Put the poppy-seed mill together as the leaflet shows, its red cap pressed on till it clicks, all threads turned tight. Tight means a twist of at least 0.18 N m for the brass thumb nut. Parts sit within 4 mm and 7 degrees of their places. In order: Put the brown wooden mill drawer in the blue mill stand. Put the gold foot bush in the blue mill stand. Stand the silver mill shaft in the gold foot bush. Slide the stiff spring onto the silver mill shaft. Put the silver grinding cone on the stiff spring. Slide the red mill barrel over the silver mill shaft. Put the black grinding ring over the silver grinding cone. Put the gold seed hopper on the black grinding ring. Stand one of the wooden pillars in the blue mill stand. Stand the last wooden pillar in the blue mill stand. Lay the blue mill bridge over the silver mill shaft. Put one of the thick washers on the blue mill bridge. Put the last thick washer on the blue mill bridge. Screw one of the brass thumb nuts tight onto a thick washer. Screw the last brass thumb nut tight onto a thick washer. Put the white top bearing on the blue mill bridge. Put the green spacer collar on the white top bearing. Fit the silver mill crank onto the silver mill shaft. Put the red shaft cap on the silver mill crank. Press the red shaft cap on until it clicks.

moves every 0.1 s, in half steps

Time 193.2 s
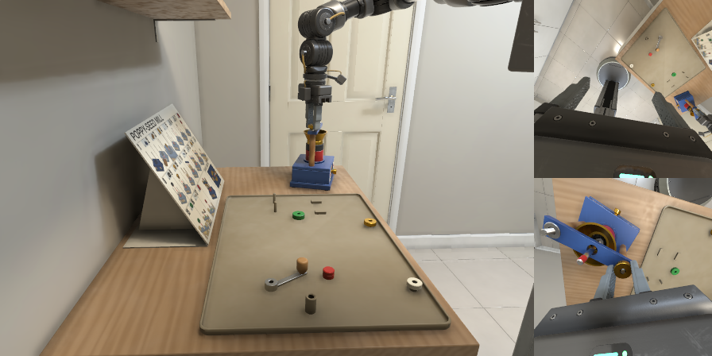C520 R536555517500600500538500407027e586460539 L560463355500600500449500586110e630383337

R500500500500608500500e500506500
R500500500500608500500
R500500500500608500500
R500500500500600500500e502508502
R500500500500564500500
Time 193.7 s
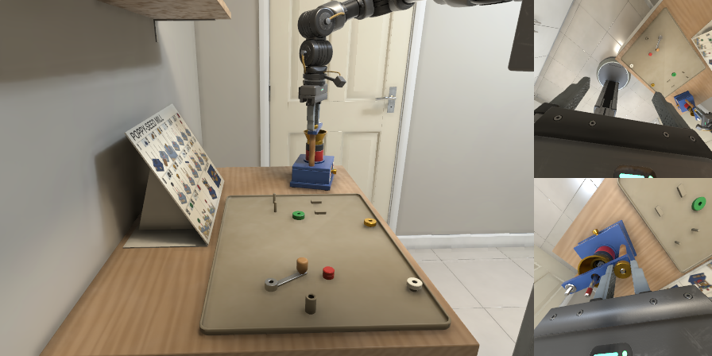C520 R536555517500600500446500416027e586461539 L560463355500600500449500586110e630383337

hold
hold
hold
R500500500500500500510
R500500500500492500508
R500500500500456500500
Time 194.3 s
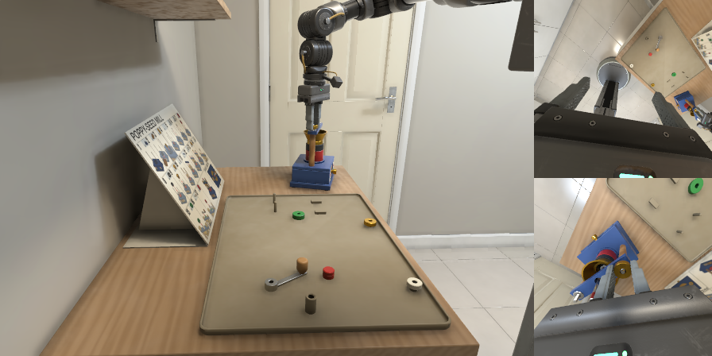C520 R536555517500600500439500421032e586461539 L560463355500600500449500586110e630383337

R500500500500418500500
R502500500500398500500
R500500498500392500500e498498500
R500498498500392500500
R500498500500392500500
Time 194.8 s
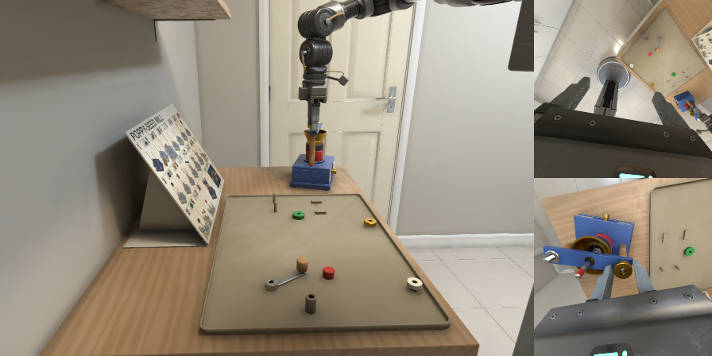C520 R536555517500600500521500402035e586460539 L560463355500600500449500586110e630383337

R502500500500392500500e500496500
R500500500500392500500
R500500498500392500500
R500500500500392500500
R500498498500392500500e502500502
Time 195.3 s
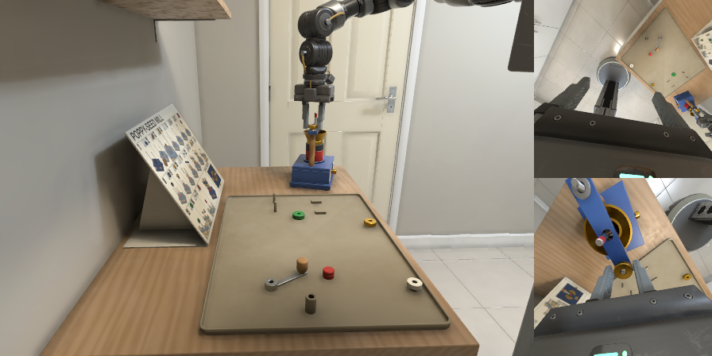C520 R536555517500600500593500463035e585458539 L560463355500600500449500586110e630383337

R500498500500392500500
R500500500500392500500
R502500500500392500500
R502500500500392500500
R500500500500392500500e500500500
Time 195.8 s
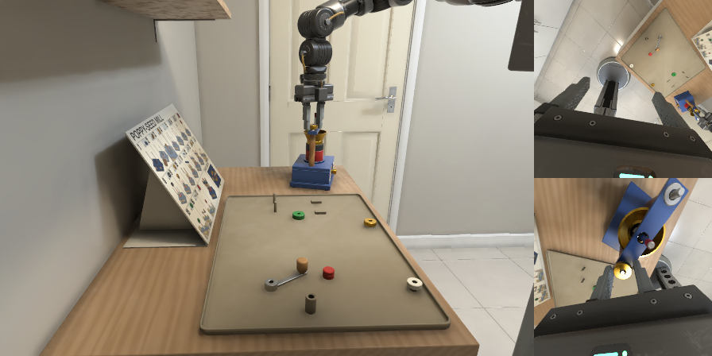C520 R536555517500600500583500556035e585457538 L560463355500600500449500586110e630383337

R500500498500392502500
R500498498500392502500
R500498500500392500500
R500500500500392500500
R500500500500392500500e498498500
